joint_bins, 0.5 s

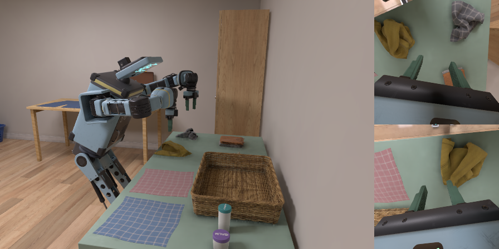R joints 122 33 -86 113 -81 95 -108, 431 -115 190, -1 -1 -100, -14 99 -1, 46. L joints 134 38 -92 96 105 -98 27, 508 190 259, 0 0 -100, 52 85 0, 61. Torso joints 419. Base. Camera 786 -1638 622, -16 95 -25, 99 17 1

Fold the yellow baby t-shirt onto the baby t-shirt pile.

102 120 112 123 97 109 122 98 113 119 121 136 115 147 103 111 129 128 128 128
